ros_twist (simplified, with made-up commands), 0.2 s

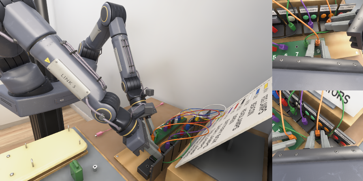R 662 -74 49, 59 40 -71, 56 -83 0, 16. L 614 -9 48, 64 -31 -71, -44 -90 0, 16. Base. Camera 760 -419 382, -45 83 -34, 86 50 7

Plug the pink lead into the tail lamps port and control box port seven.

right_twist: {linear: {x: -0.017, y: -0.012, z: 0.009}, angular: {x: 0.00, y: 0.00, z: 0.00}}
right_gripper: {position: 0.016}
left_twist: {linear: {x: -0.019, y: 0.009, z: 0.008}, angular: {x: 0.00, y: 0.00, z: 0.00}}
left_gripper: {position: 0.016}
cmd_vel: {linear: {x: 0.000, y: 0.000}, angular: {z: 0.00}}
